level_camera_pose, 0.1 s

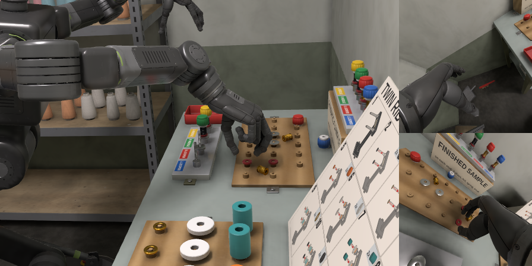R 66 458 989, 3 100 -1, 99 -3 -14, 31, tips 15 24 124, 24 70 125, 7 69 125, -10 40 66, -22 39 59. L -79 311 1562, 0 100 0, -99 0 -12, 96, tips 15 12 123, 21 -106 124, 4 -106 125, -13 -107 122, -28 -104 102. Base. Camera 508, -3 39 92, 100 7 0
R516614497503600499599497486031t500500500i500500500m500500500r500500500l500500500 L480578641500600500401500488096t500500500i500500500m500500500r500500500l500500500 B500500500

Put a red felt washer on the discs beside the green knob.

R516615497503600499599497486031r500500499l501500499
